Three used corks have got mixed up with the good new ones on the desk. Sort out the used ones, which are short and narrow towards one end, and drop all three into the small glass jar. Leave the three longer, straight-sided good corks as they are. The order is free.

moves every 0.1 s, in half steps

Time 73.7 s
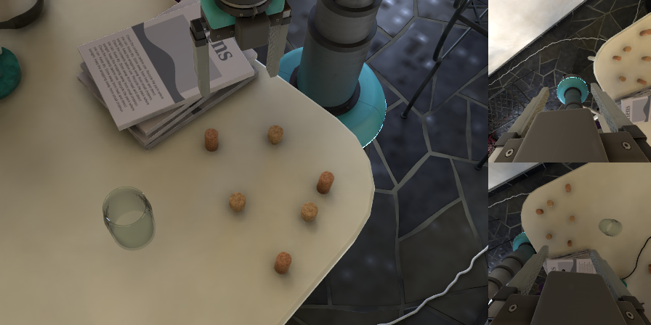C561 R502640355499600500406499466080e466590410 L600633376501600499406500465080e650583422

R500500500500500500465
R505514506500504500500
R513536518497508500500
R522562531494514500500
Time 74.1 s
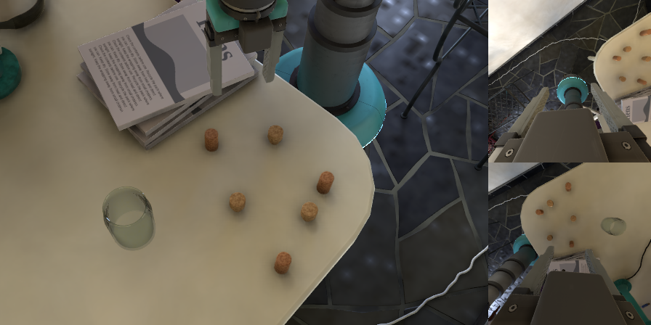C561 R504645357499600498405499470055e465592411 L600633376501600499406500465080e650583422

R533580543492522499500
R537588548489528499500
R538590549487532498500
R537592548487534498500
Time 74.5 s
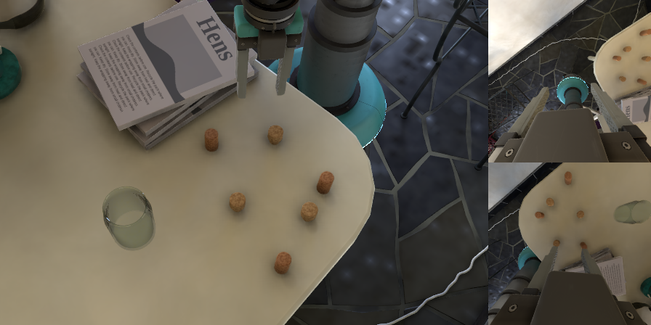C561 R512665368498599490400497491045e462597416 L600633376501600499406500465080e650583422

R535594549487536498500
R535594546487536498500
R533594543487534498500
R530594537489530499500
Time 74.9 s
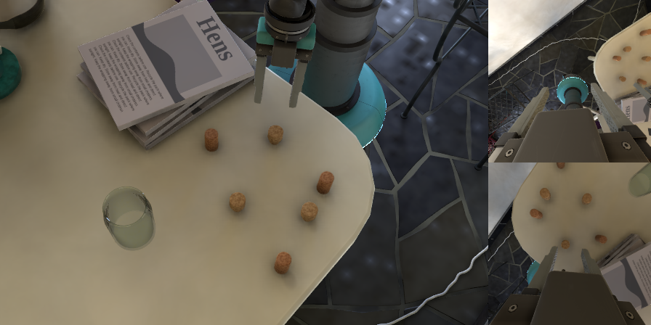C561 R519685377495598481401498516045e464600413 L600633376501600499406500465080e650583422

R525594531490526498500
R517578519493520498500e528532465
R507556507496514498500e518532481
R503532500497508500500
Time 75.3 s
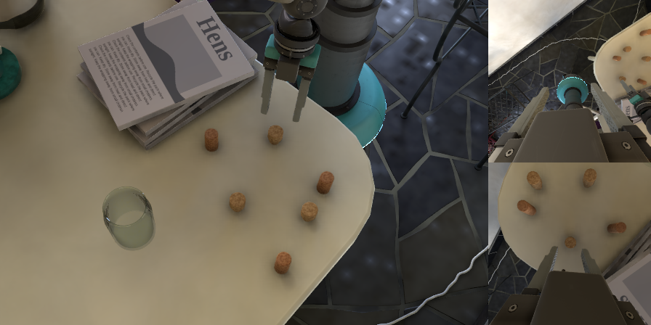C561 R522700381493597477404500528045e470606405 L600633376501600499406500465080e650583422

R501514499
R499502499
hold
hold
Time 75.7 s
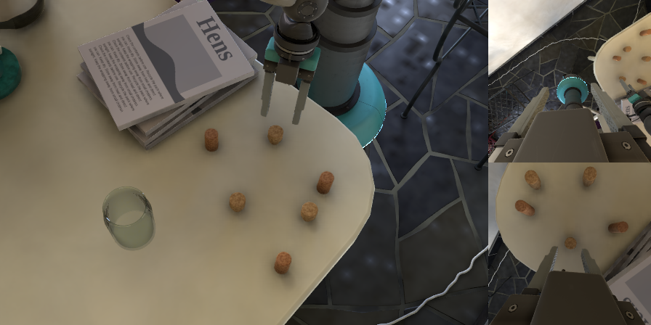C561 R522701380493597477404500529045e471607404 L600633376501600499406500465080e650583422

hold
R498518494
R494536490
R494544490
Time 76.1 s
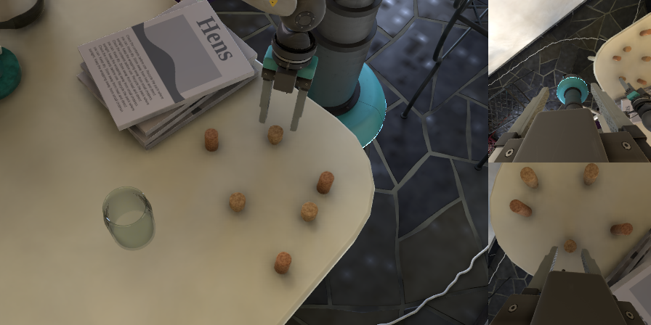C561 R521706379493597477404500529045e472608403 L600633376501600499406500465080e650583422

R494542490
R496534493
R498524494
R499512496
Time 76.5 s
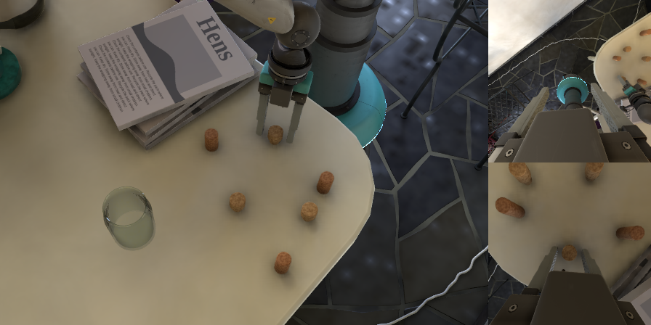C561 R521713377493597477404500529045e474611401 L600633376501600499406500465080e650583422

hold
hold
R500500500500500500460
R500500500500500500460
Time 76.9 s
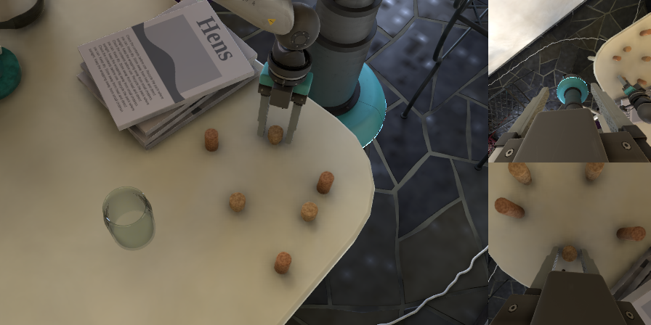C561 R521713377493597477404500529036e475611401 L600633376501600499406500465080e650583422

R500500500500500500460
hold
hold
hold
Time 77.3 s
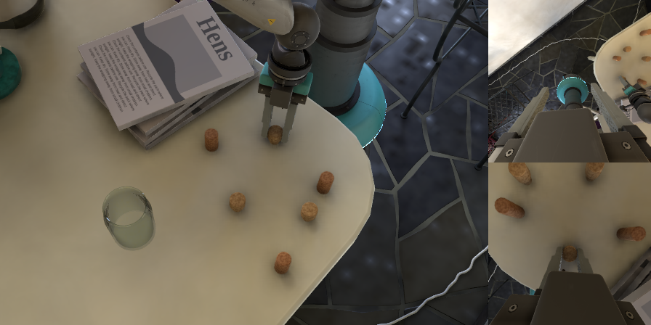C561 R521713377493597477404500529025e475611401 L600633376501600499406500465080e650584422

hold
hold
R493474495
R481448488
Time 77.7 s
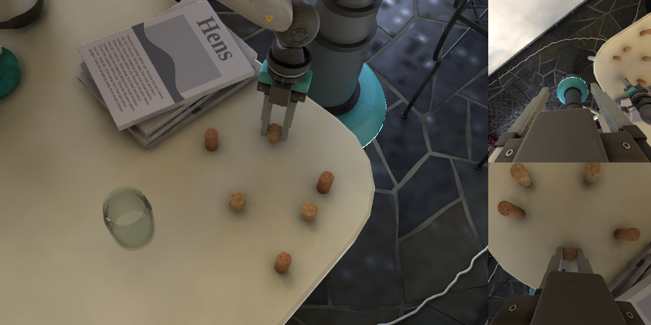C561 R520709377493597477404500529025e473610402 L600633376501600499406500465080e650584422

R459434469
R439432452500502500500
R427438442
R422448439500502500500
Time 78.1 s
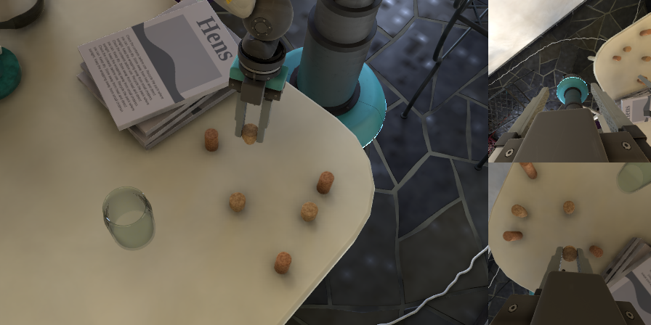C561 R506695367493597477405500530025e464603412 L600633376501600499406500465080e650584422

R416456435
R415462434499502501500
R413466432
R413470432
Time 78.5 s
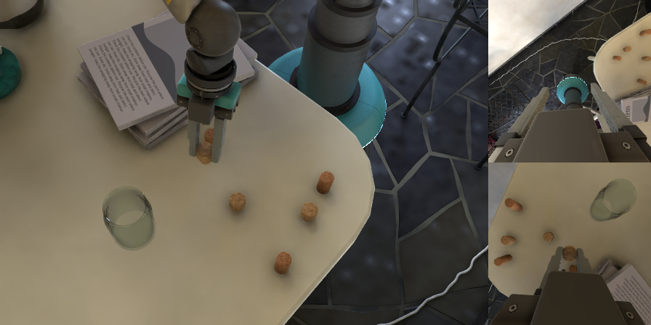C561 R488687352493597477405500531025e461601418 L600633376501600499406500465080e650584422

R411476432499502501500
R411482432
R415490434
R422496439
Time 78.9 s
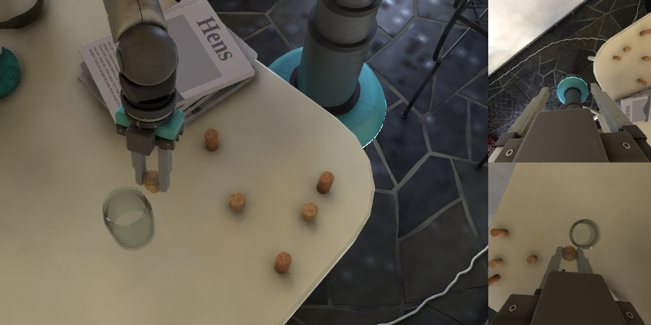C561 R469684338493597478405500532025e463601415 L600633376501600499406500465080e650584422

R439504452499502501500e521500463
R459510469e517496471
R481506485
R493502495
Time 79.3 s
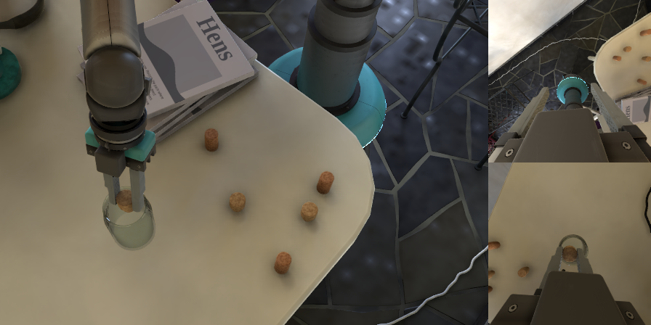C561 R462685333492597477406500533025e467601409 L600633376501600499406500465080e650584422

hold
hold
R498514504
R498526507
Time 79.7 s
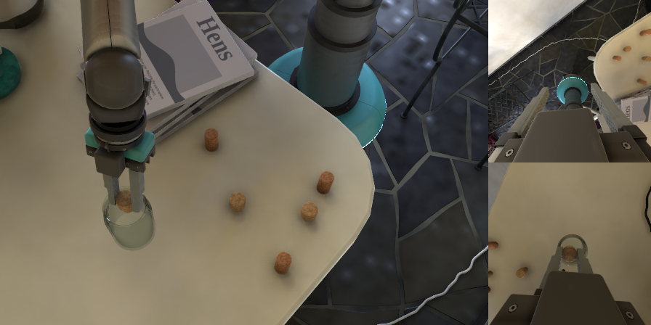C561 R461687333492597477406500533025e467601408 L600633376501600499406500465080e650583422

R498522504
R500512503500500500520
R499506501
hold
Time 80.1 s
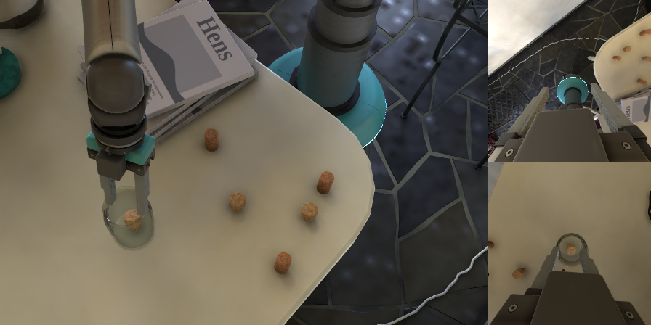C561 R461689334492597477406500533044e467602408 L600633376501600499406500465080e650583422

R500500500
hold
hold
hold
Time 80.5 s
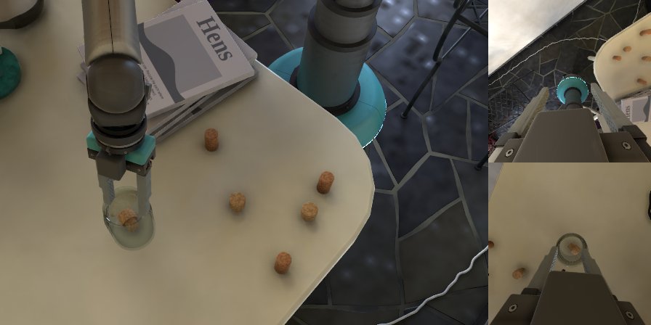C561 R461689334492597477406500533045e467602408 L600633376501600499406500465080e650583422

hold
R518490505
R539484511
R564488521
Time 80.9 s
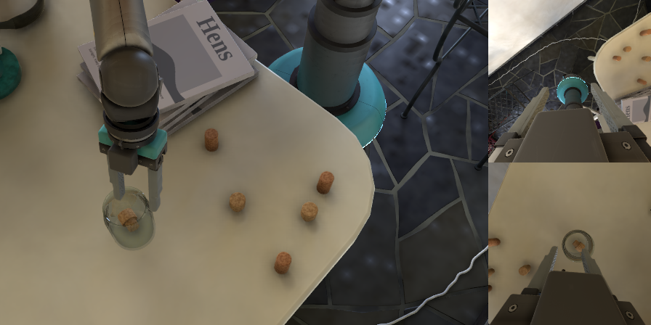C561 R467687335492597477406500533045e466601410 L600633376501600499406500465080e650583422

R582500526
R592510528
R590520530501500499500
R590528530
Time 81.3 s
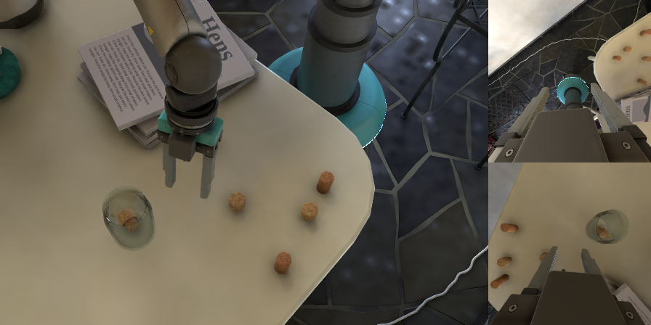C561 R486690341492597477406500533045e466601410 L600633376501600499406500465080e650583422

R587532529
R579536526
R568538523e526504466
R547532514e524502470
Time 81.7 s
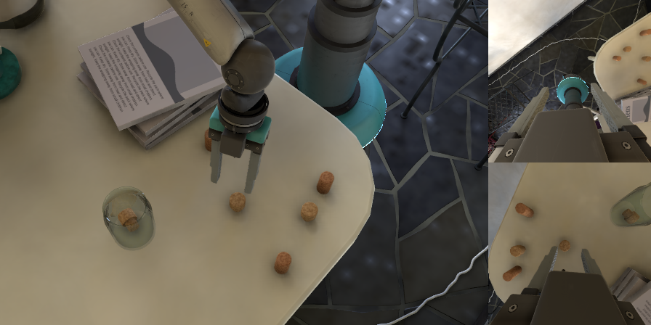C561 R502698346492597477406500533045e470603404 L600633376501600499406500465080e650583422

R527524506e515510484
R511516504e506510495
Re501504499
hold
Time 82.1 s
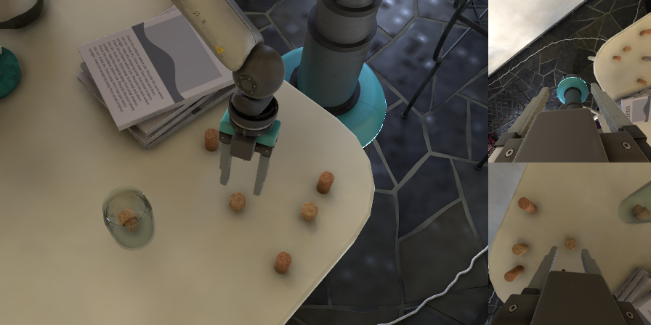C561 R505700347492597477406500533045e472604402 L600633376501600499406500465080e650583422

hold
R497520497
R495540494
R494548490
